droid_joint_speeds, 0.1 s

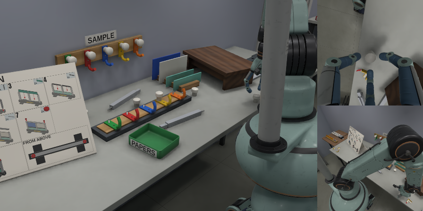R joints 55 37 117 17 22 -55, 219 -360 58, -1 1 -100, 96 -27 -1, 51, tips 0 -34 146, 29 17 146, -29 17 146. Torso joints 279. Base. Camera -363 905 662, 60 -65 -47, -72 -69 4

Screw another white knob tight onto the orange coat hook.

[-0.01, 0.13, -0.06, 0.06, -0.07, -0.06, 0.64, 0.000, 0.000, 0.000, 0.000, 0.000, 0.000, 0.000, 0.000, 0.000, 0.000, 0.000, 0.000, 0.00]
